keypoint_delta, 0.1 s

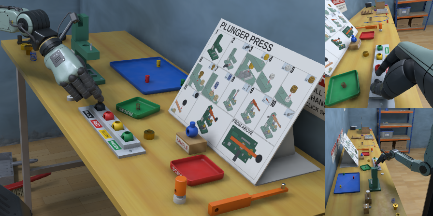R -147 558 1337, 63 77 14, 22 0 -98, 10, tips 19 36 149, 21 77 150, 8 52 89, -13 48 79. Camera 623, 2 40 91, 100 -6 0

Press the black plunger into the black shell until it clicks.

R497495513499500506501500497t500500500i500500500m500500501r500500499
